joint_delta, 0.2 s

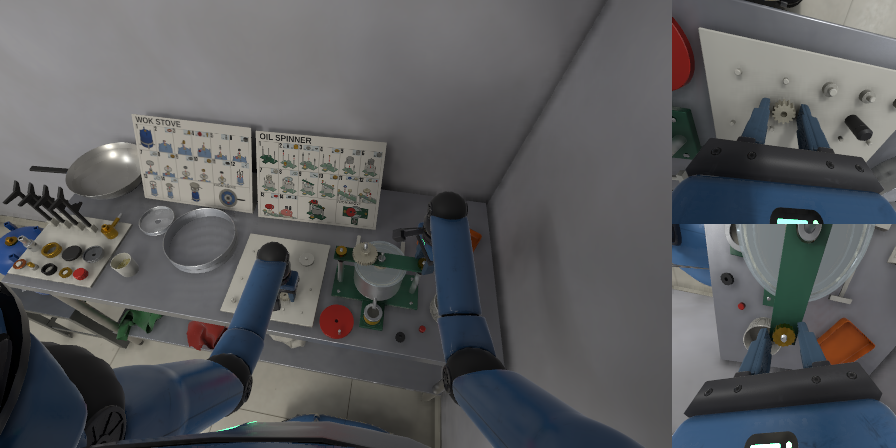R joints -9 22 82 0 -104 77, 560 -142 190, 0 0 -100, 93 38 0, 39. L joints 3 9 70 0 -79 -3, 475 234 25, -1 0 -100, 0 100 0, 39. Torso joints 835. Base. Camera 102 13 951, 58 10 -81, 17 -98 0

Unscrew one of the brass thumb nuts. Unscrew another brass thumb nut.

L499493538500469492500 B500500500
